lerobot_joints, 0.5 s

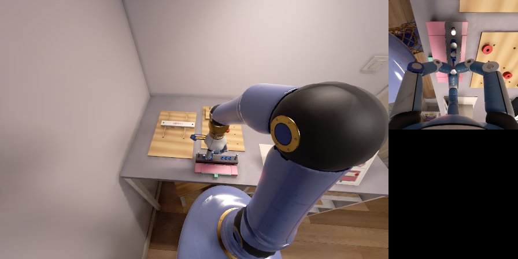R joints -21 7 -4 133 2 40 46, 356 99 102, -1 1 -100, 87 -50 -1, 8, tips 0 -12 132, 11 6 132, -10 6 131. Torso joints 596. Base. Head 5 52. Camera 15 157 704, 62 5 -78, 8 -100 0
{"j1.pos": -21.3, "j2.pos": 6.7, "j3.pos": -3.5, "j4.pos": 133.0, "j5.pos": 1.6, "j6.pos": 40.5, "j7.pos": 46.3, "grip.pos": 6, "thumb_x.pos": 0.0, "thumb_y.pos": -11.7, "thumb_z.pos": 132.0, "index_x.pos": 11.1, "index_y.pos": 6.1, "index_z.pos": 131.9, "middle_x.pos": -10.0, "middle_y.pos": 5.7, "middle_z.pos": 131.2, "t1.pos": 595.8, "forward.pos": 0.0, "left.pos": 0.0, "turn_left.pos": 0.0, "pan.pos": 4.5, "tilt.pos": 51.7}

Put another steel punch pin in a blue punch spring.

{"j1.pos": -21.3, "j2.pos": 8.0, "j3.pos": -3.5, "j4.pos": 133.8, "j5.pos": 1.5, "j6.pos": 38.2, "j7.pos": 46.5, "grip.pos": 0, "thumb_x.pos": 0.0, "thumb_y.pos": -7.0, "thumb_z.pos": 129.2, "index_x.pos": 5.1, "index_y.pos": 1.6, "index_z.pos": 127.3, "middle_x.pos": -5.2, "middle_y.pos": 3.0, "middle_z.pos": 127.8, "t1.pos": 595.8, "forward.pos": 0.0, "left.pos": 0.0, "turn_left.pos": 0.0, "pan.pos": 4.5, "tilt.pos": 51.6}
